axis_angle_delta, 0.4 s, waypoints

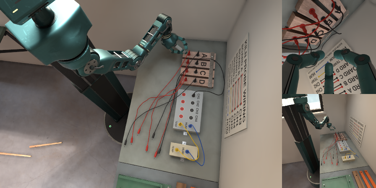R 180 494 210, 66 33 -67, 45 54 71, 23, tips 0 -19 152, 17 10 153, -17 10 153. Base. Camera 550 -42 1247, -33 15 -93, 70 70 -14

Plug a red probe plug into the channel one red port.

position: 8.2 -11.3 -5.9; rotation: -0.68 -0.42 0.60 22.6; gripper: 2.4; thumb: 0.0 0.1 0.0; index: 0.0 0.0 0.0; middle: 0.0 0.0 0.0
base: 0.0 0.0 0.0
